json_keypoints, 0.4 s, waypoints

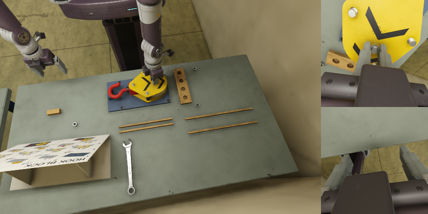R 273 -329 145, 0 0 -100, 0 -100 0, 94. L 362 122 100, 1 0 -100, -96 -27 0, 18. Base. Camera 811 81 816, -39 6 -92, 16 99 0
{"right": {"points": [273.8, -329.8, 265.0, 273.5, -272.5, 145.2, 273.1, -386.4, 144.8]}, "left": {"points": [361.7, 122.3, 219.8, 344.3, 116.7, 99.7, 380.7, 126.9, 99.8]}, "base": [0.0, 0.0, 0.000]}

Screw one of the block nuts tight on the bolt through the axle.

{"right": {"points": [274.5, -330.0, 265.0, 274.1, -272.7, 145.2, 273.7, -386.5, 144.8]}, "left": {"points": [364.1, 121.5, 219.8, 358.0, 127.7, 99.7, 373.6, 115.2, 100.0]}, "base": [-0.1, -0.1, 0.000]}
